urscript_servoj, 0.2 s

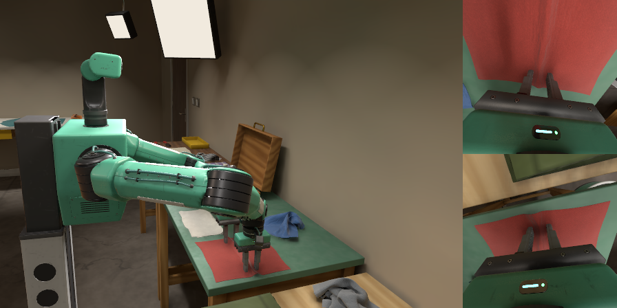R joints 99 47 -123 110 -93 63 -30, 531 -252 13, 0 0 -100, -100 -4 0, 28. L joints 67 12 -83 94 68 -94 -7, 520 -49 13, 0 0 -100, -100 -5 0, 28. Torso joints 649. Base. Camera 150 -1209 648, 29 93 -24, 96 -29 3
servoj([1.7285, 0.8186, -2.1503, 1.9131, -1.6306, 1.0982, -0.5306]) # right
rq_move(190) # right
servoj([1.1755, 0.2056, -1.4496, 1.6408, 1.1849, -1.6328, -0.1254]) # left
rq_move(189) # left
set_torso([0.649])
set_base([0.000, 0.000, 0.0000])

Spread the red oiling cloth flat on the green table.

servoj([1.7241, 0.8169, -2.1514, 1.9103, -1.6324, 1.0943, -0.5307]) # right
rq_move(204) # right
servoj([1.1732, 0.2055, -1.4519, 1.6385, 1.1831, -1.6305, -0.1267]) # left
rq_move(206) # left
set_base([0.000, 0.000, -0.0001])
